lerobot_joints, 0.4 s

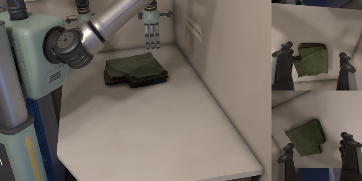R joints 128 34 -119 93 -72 26 -65, 603 -207 250, 15 8 -99, -83 -53 -17, 126, tips 0 -76 145, 23 74 147, 0 74 146, -23 74 146. L joints 128 24 -116 107 -72 25 30, 516 123 221, 8 4 -100, 75 65 8, 126, tips 0 76 145, 23 -74 147, 0 -74 147, -23 -74 147. Torso joints 657. Base. Camera -703 -1069 815, 70 53 -47, 57 -82 -8
{"right_j1.pos": 127.7, "right_j2.pos": 33.7, "right_j3.pos": -119.5, "right_j4.pos": 92.8, "right_j5.pos": -72.4, "right_j6.pos": 25.5, "right_j7.pos": -64.8, "right_grip.pos": 100, "right_thumb_x.pos": 0.0, "right_thumb_y.pos": -75.8, "right_thumb_z.pos": 145.0, "right_index_x.pos": 23.0, "right_index_y.pos": 74.2, "right_index_z.pos": 146.7, "right_middle_x.pos": 0.0, "right_middle_y.pos": 74.2, "right_middle_z.pos": 146.4, "right_ring_x.pos": -23.0, "right_ring_y.pos": 74.2, "right_ring_z.pos": 146.3, "left_j1.pos": 128.4, "left_j2.pos": 24.3, "left_j3.pos": -116.4, "left_j4.pos": 107.2, "left_j5.pos": -72.5, "left_j6.pos": 25.4, "left_j7.pos": 29.9, "left_grip.pos": 100, "left_thumb_x.pos": 0.0, "left_thumb_y.pos": 75.7, "left_thumb_z.pos": 145.1, "left_index_x.pos": 23.0, "left_index_y.pos": -73.8, "left_index_z.pos": 146.9, "left_middle_x.pos": 0.0, "left_middle_y.pos": -74.2, "left_middle_z.pos": 146.7, "left_ring_x.pos": -23.0, "left_ring_y.pos": -74.0, "left_ring_z.pos": 146.8, "t1.pos": 657.3, "forward.pos": 0.0, "left.pos": 0.0, "turn_left.pos": 0.0}

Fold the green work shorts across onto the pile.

{"right_j1.pos": 133.8, "right_j2.pos": 40.6, "right_j3.pos": -122.4, "right_j4.pos": 103.6, "right_j5.pos": -73.2, "right_j6.pos": 27.0, "right_j7.pos": -57.7, "right_grip.pos": 100, "right_thumb_x.pos": 0.0, "right_thumb_y.pos": -74.8, "right_thumb_z.pos": 145.2, "right_index_x.pos": 23.0, "right_index_y.pos": 73.4, "right_index_z.pos": 147.0, "right_middle_x.pos": 0.0, "right_middle_y.pos": 73.6, "right_middle_z.pos": 146.6, "right_ring_x.pos": -23.0, "right_ring_y.pos": 73.5, "right_ring_z.pos": 146.6, "left_j1.pos": 134.5, "left_j2.pos": 26.8, "left_j3.pos": -119.0, "left_j4.pos": 113.4, "left_j5.pos": -69.6, "left_j6.pos": 27.9, "left_j7.pos": 30.9, "left_grip.pos": 100, "left_thumb_x.pos": 0.0, "left_thumb_y.pos": 75.5, "left_thumb_z.pos": 145.2, "left_index_x.pos": 23.0, "left_index_y.pos": -73.7, "left_index_z.pos": 146.9, "left_middle_x.pos": 0.0, "left_middle_y.pos": -74.3, "left_middle_z.pos": 146.8, "left_ring_x.pos": -23.0, "left_ring_y.pos": -74.3, "left_ring_z.pos": 146.9, "t1.pos": 657.5, "forward.pos": 0.0, "left.pos": 0.0, "turn_left.pos": 0.0}
